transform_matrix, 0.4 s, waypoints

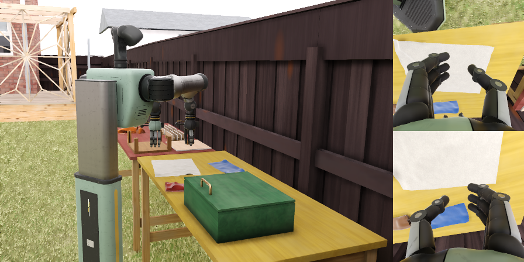R 627 -31 147, 1 0 -100, 75 67 1, 36, tips 0 -28 145, 23 26 147, 0 26 146, -23 26 147. L 479 135 144, -1 1 -100, 74 67 0, 36, tips 0 28 145, 23 -26 147, 0 -26 147, -23 -26 147. Base. Camera -1277 -1286 634, 83 53 -18, 54 -84 1
right matrix: -0.667 0.745 0.009 0.627 0.745 0.667 0.000 -0.031 -0.006 0.006 -1.000 0.147; gripper: 0.036; thumb: 0.000 -0.028 0.145; index: 0.023 0.026 0.147; middle: 0.000 0.026 0.146; ring: -0.023 0.026 0.147
left matrix: -0.673 0.740 -0.010 0.479 0.740 0.673 0.005 0.135 0.011 -0.004 -1.000 0.144; gripper: 0.036; thumb: 0.000 0.028 0.145; index: 0.023 -0.026 0.147; middle: 0.000 -0.026 0.147; ring: -0.023 -0.026 0.147
base: 0.000 0.000 0.000

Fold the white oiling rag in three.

right matrix: -0.666 0.745 0.015 0.633 0.746 0.666 0.001 -0.028 -0.009 0.012 -1.000 0.074; gripper: 0.037; thumb: 0.000 -0.027 0.145; index: 0.023 0.027 0.147
left matrix: -0.673 0.739 -0.010 0.487 0.739 0.673 0.005 0.132 0.010 -0.005 -1.000 0.072; thumb: 0.000 0.027 0.145; index: 0.023 -0.026 0.146; middle: 0.000 -0.026 0.146
